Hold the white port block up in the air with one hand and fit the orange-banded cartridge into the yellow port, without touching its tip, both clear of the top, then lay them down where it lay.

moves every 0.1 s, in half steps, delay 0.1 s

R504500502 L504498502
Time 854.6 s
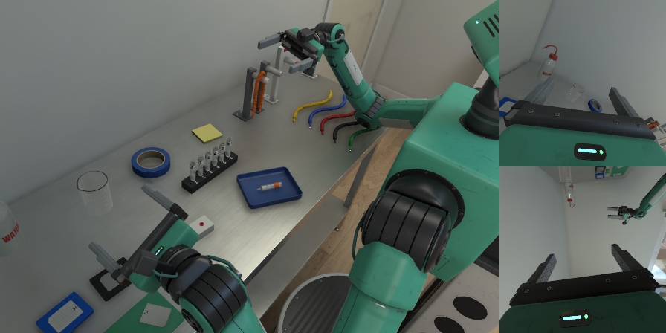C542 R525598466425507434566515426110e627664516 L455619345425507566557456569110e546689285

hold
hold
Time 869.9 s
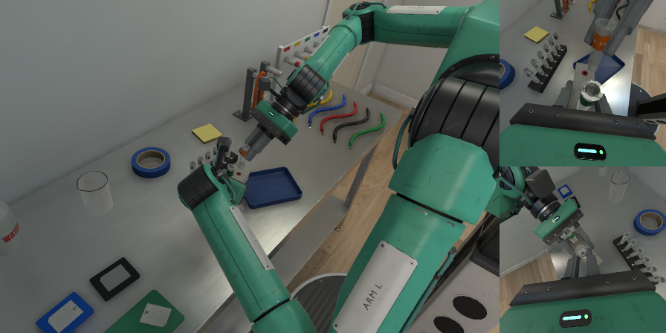C542 R508635408441570460446503584014e590586509 L504656406530563572590507456040e539639291

R494508494504496502500
hold
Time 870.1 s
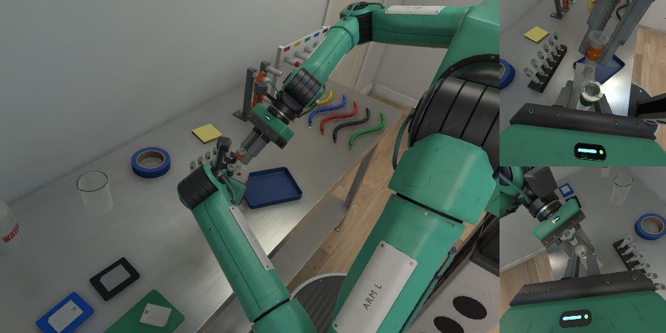C542 R506637406441570460444500583014e588585507 L504656406530563572590507456040e539639291

hold
hold
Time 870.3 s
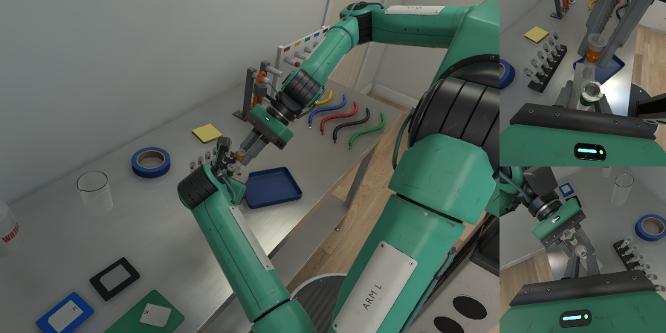C542 R506637406441570460443500582014e588585507 L504656406530563572590507456040e539639291

hold
R500498494
R499498490500500502500
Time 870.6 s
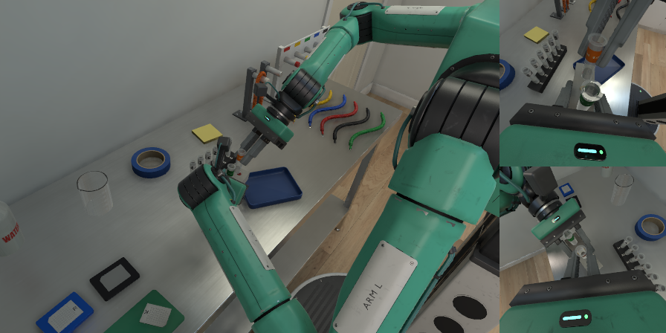C542 R506637406441570460443500582014e588585507 L504656406530563572590507456040e539639291

R497502490500502504500
R497504490500502504500
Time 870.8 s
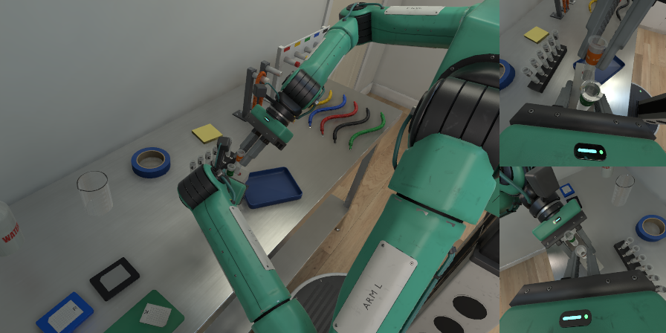C542 R505637405441570460443500582014e587586506 L504656406530563572590507456040e539639291

R498504494
R500502498
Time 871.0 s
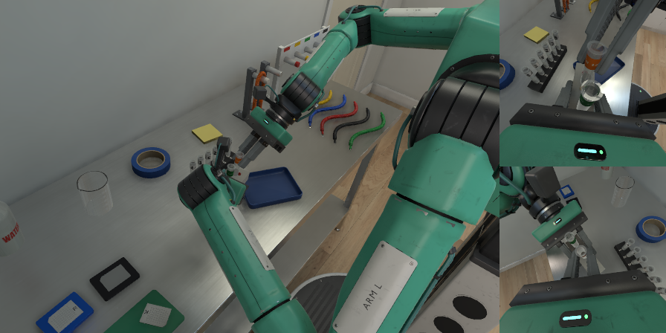C542 R505637404440569460444499583014e587588505 L504656406530563572590507456040e539639291

hold
hold
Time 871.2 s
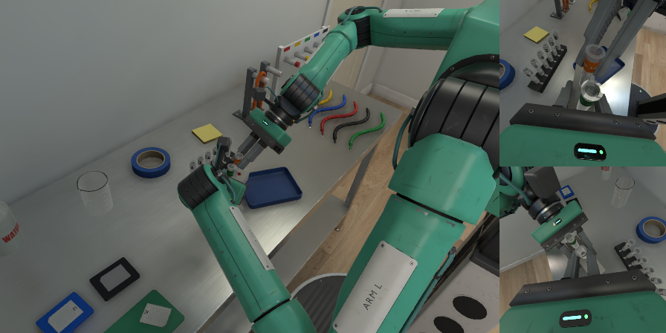C542 R504638404440569460444499583014e587588504 L504656406530563572590507456040e539639291

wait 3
R504502498
R504504496
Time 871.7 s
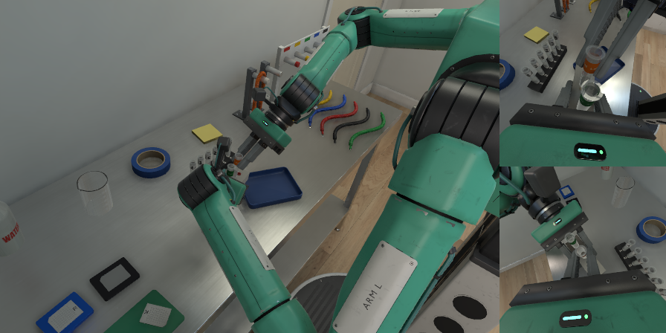C542 R504638404440569460444499583014e587588504 L504656406530563572590507456040e539639291

R504504498
R504504498
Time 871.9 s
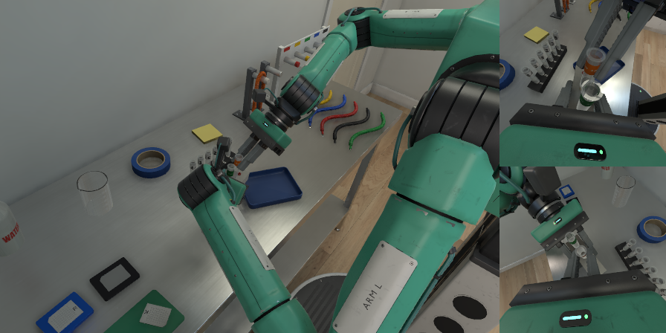C542 R504639404440569460444499583014e587589504 L504656406530563572590507456040e539639291

R502510498
R502514498
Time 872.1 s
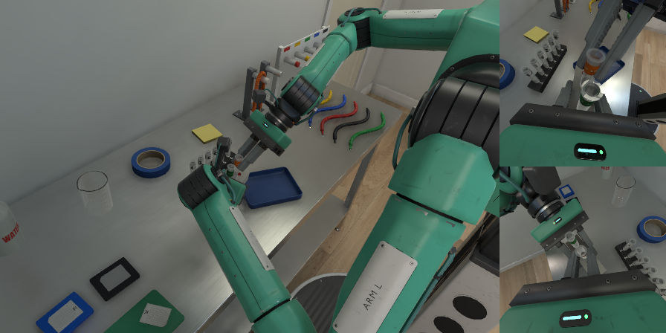C542 R504639403440569460444499583014e587589504 L504656406530563572590507456040e539639291

R502518498 L504494500500500500500
R502522498 L504492502
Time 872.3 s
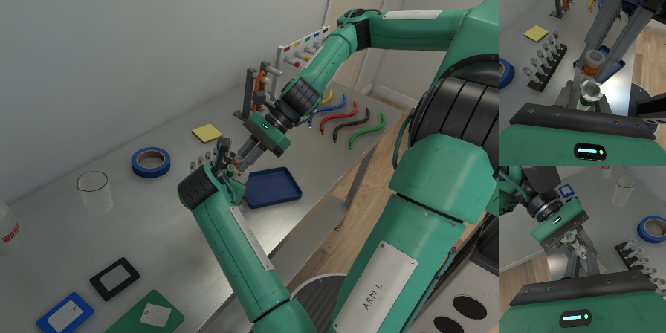C542 R504640403439569460444499583014e587590504 L504656406530563571590507456040e539639291

R500524498 L504490502
R500524498
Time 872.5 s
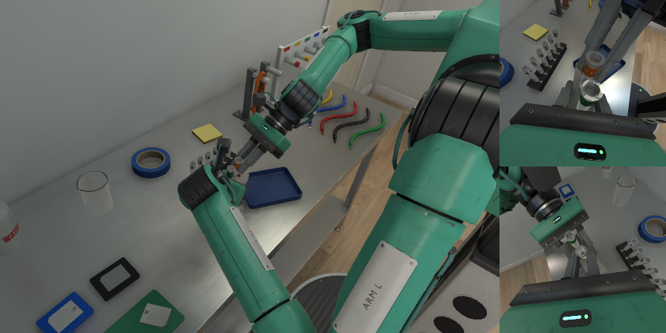C542 R504641403439568460444499583014e587591504 L504657406530564571590506456040e539639291

R500522498
R502514498
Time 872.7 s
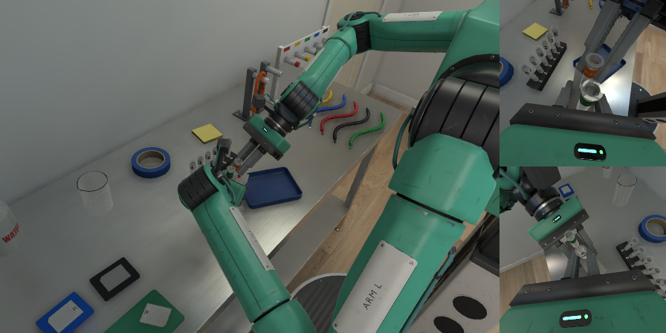C542 R504642403439568460444499583014e587591503 L504657406530564571590506456040e539639291

R502504500
R504496500
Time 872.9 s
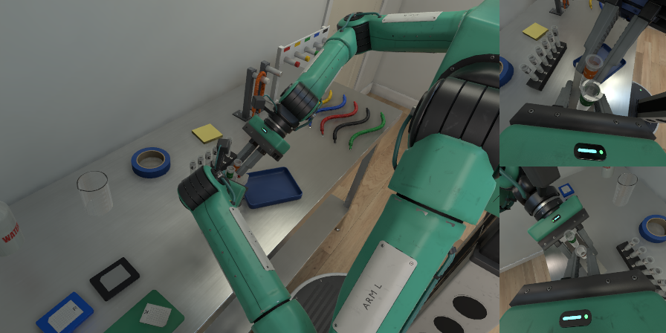C542 R504642403439568460444499583014e587592503 L504658406530564571590506456040e539639291

R504490500
R504488500
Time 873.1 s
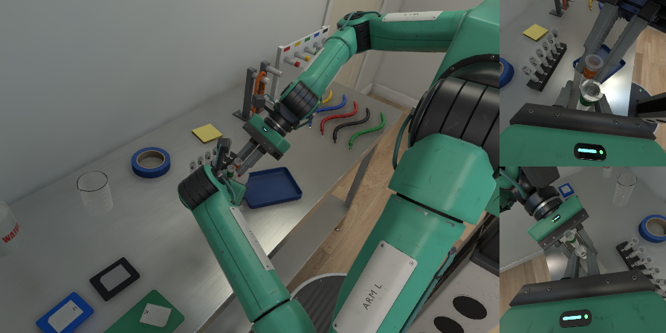C542 R504642403439569460444499583014e587591504 L504657406530564571590506456040e539639291

R504490498
hold
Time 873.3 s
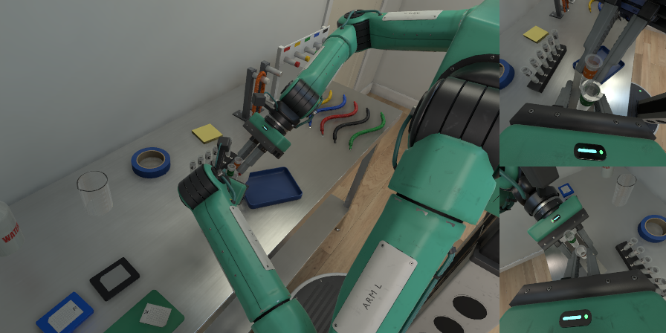C542 R504641403440569460444499583014e587590504 L504656406530563572590507456040e539639291

hold
R504494500
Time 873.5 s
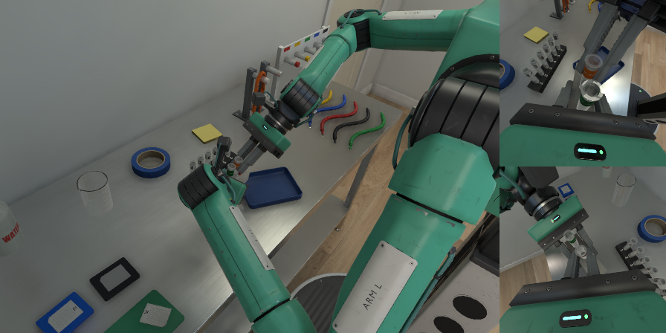C542 R504640403440569461444499583014e587590504 L504655406530563572590507456040e539638291

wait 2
R504498500498498502512
R504500500
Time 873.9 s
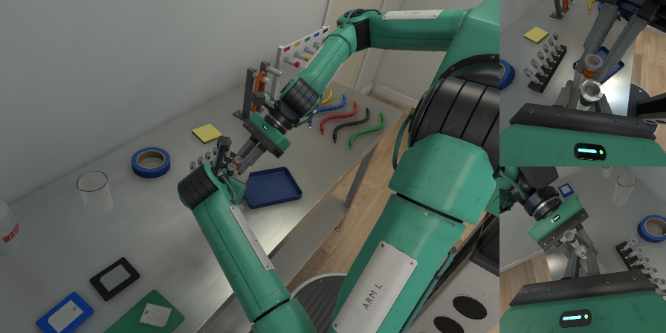C542 R504640403440569460444499583014e587589504 L504655406530563572590507456040e539638291

R504502500500500500500
R504500500
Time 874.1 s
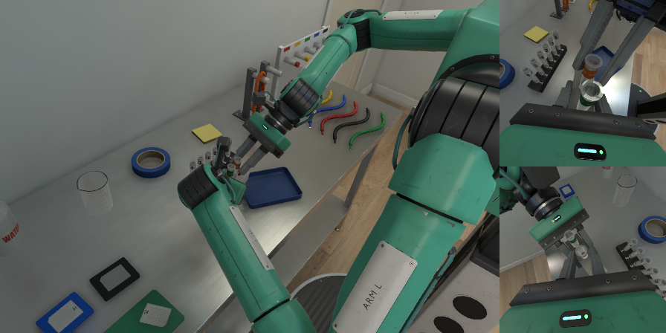C542 R504640403440569459443499582026e587590504 L504656406530563572590507456040e539639291

R510492505
R517482511
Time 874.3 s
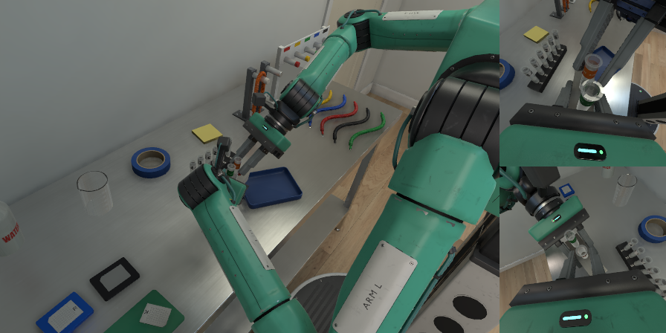C542 R504641403440569460444499583026e587590504 L504656406530563572590507456040e539639291

R533470522
R548460533 L502498500
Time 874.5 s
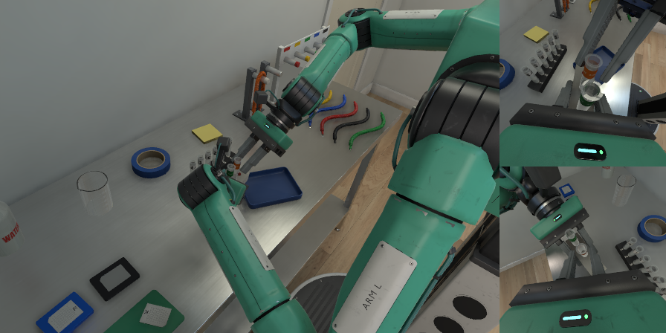C542 R506639404440569460444499583026e588589505 L504656406530563572590507456040e539639291

R564454543 L494498494500504500500
R574456550 L483502483502510498500
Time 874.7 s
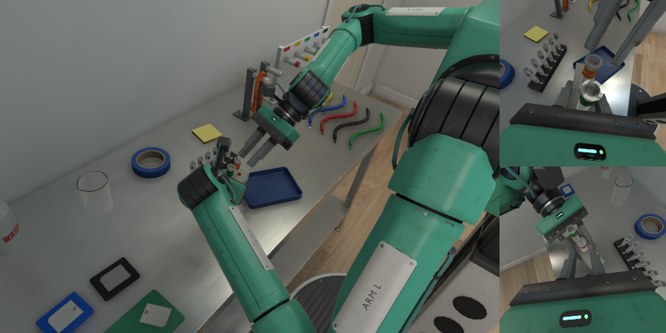C542 R511635407440569460444499583026e591586509 L504656406530563572590507456040e539639291

R574466548 L464510464504518494500
R564476541500500500534 L450518451504524492500
